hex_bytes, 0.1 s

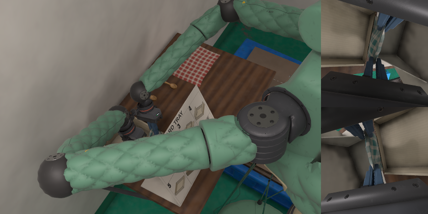R -32 1408 895, 27 89 -36, -75 43 50, 3. L -83 1407 819, 43 89 -14, 75 -44 -49, 10. Base. Camera 1534, 0 81 59, 100 1 0

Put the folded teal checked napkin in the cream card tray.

80086B8107E17FD7FBF59800799815820804805EED800800800
